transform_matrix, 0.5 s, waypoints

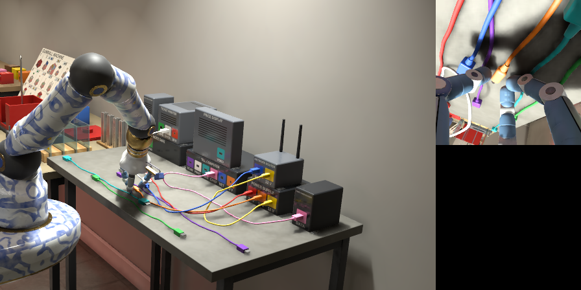R 415 53 18, 14 45 -88, -98 19 -6, 14, tips 0 -30 146, 6 2 145, -7 3 146. Base. Camera -424 -1419 653, 59 75 -28, 80 -60 6
matrix: -0.138 -0.980 0.144 0.415 -0.873 0.189 0.449 0.053 -0.467 -0.064 -0.882 0.018; gripper: 0.014; thumb: 0.000 -0.030 0.146; index: 0.006 0.002 0.145; middle: -0.007 0.003 0.146
base: 0.000 0.000 0.000

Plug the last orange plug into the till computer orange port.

matrix: -0.139 -0.980 0.143 0.415 -0.873 0.189 0.449 0.053 -0.467 -0.063 -0.882 0.029; gripper: 0.010; index: 0.004 0.002 0.144; middle: -0.004 0.002 0.144
